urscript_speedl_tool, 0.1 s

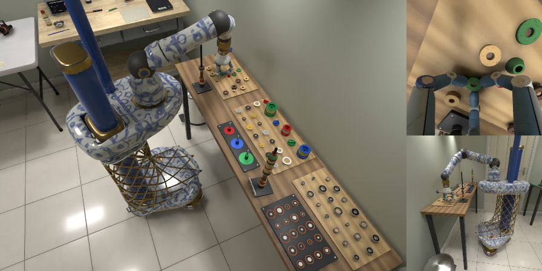R 99 969 1167, -1 100 0, 48 0 -88, 25, tips 0 -22 131, 18 10 131, -17 10 131. Base. Camera 1760, -1 81 59, 100 1 0

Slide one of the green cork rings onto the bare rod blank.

speedl(in_tool([-0.010, 0.003, -0.106, 0.00, 0.00, -0.04]), a=5)
rq_move(237)
set_thumb([0.000, -0.006, 0.011])
set_index([0.009, 0.003, 0.009])
set_middle([0.000, 0.000, 0.000])
set_base([0.000, 0.000, 0.00])
